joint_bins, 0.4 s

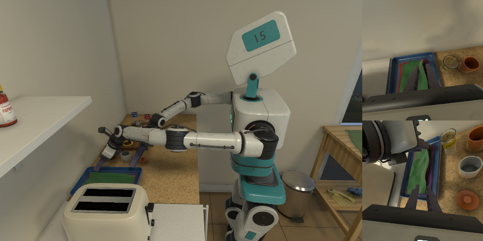R joints 84 7 -91 69 78 -43 67, 623 137 73, 40 56 -72, 10 -81 -57, 24. L joints 94 10 -115 39 -95 48 -134, 790 182 78, 62 8 -78, 13 -99 0, 24. Torso joints 395. Base. Camera 222 891 729, 17 -88 -45, -98 -18 -3

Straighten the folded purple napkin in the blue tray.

139 141 134 148 129 116 136 47 149 136 118 155 134 135 141 48 129 128 128 128
